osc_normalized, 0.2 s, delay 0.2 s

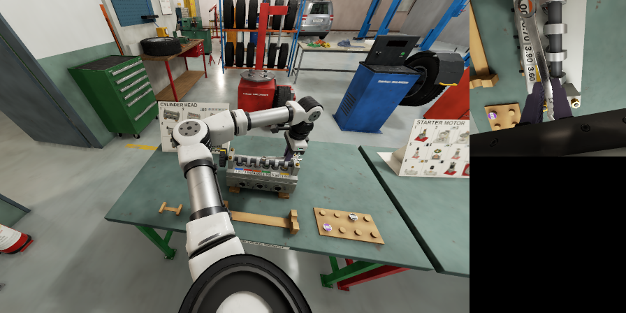R 751 -140 1014, 8 5 -100, 98 17 9, 14. Base. Camera 251 12 1471, 71 10 -69, 14 -99 0

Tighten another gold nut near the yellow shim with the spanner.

[-0.051, -0.002, -0.024, 0.017, -0.014, 0.084, 1.00, 0.000, 0.000, 0.000]
